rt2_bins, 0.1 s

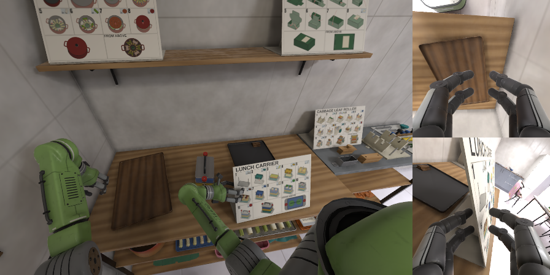R 444 -305 1008, -5 -94 -34, -90 -11 43, 29, tips 19 -22 147, 18 22 147, -18 22 146, -18 -22 147. L 592 290 1110, 17 3 -99, 16 99 6, 27, tips 18 21 147, 18 -21 147, -18 -22 147, -18 22 147. Base. Camera 114 -27 1684, 72 -25 -65, -32 -95 0

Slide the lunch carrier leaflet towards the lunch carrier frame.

0 128 138 128 128 128 128 197 128 128 128 128 128 128 128 128 128 128 128 128 128 128 128 128 128 128 200 128 128 128 128 128 128 128 128 128 128 128 128 128 128 128
